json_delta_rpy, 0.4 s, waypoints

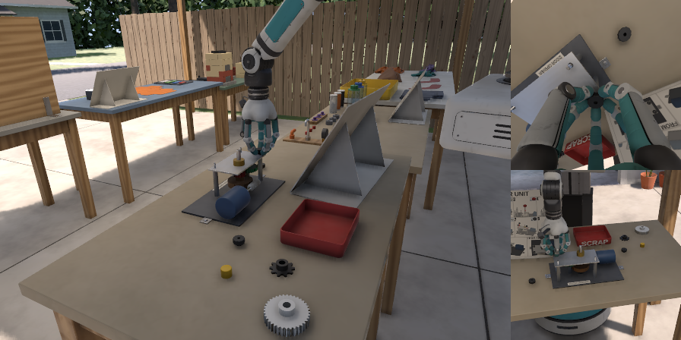R 685 21 111, 0 0 -100, -96 -27 0, 24, tips 0 -20 147, 19 -6 147, 11 16 148, -12 16 147, -19 -7 147. Camera 44 775 438, 61 -70 -37, -76 -65 -3

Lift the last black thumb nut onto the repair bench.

{"arm": {"position": {"x": 0.1, "y": 0.7, "z": -1.2}, "rotation": {"roll": -0.1, "pitch": -0.2, "yaw": 41.9}, "grip": 0.04, "thumb": {"thumb_x": 0.0, "thumb_y": 14.6, "thumb_z": -8.1}, "index": {"index_x": -18.1, "index_y": 6.0, "index_z": -11.1}, "middle": {"middle_x": -11.4, "middle_y": -16.0, "middle_z": -12.4}, "ring": {"ring_x": 12.1, "ring_y": -16.4, "ring_z": -12.2}, "little": {"little_x": 18.2, "little_y": 6.8, "little_z": -11.1}}}
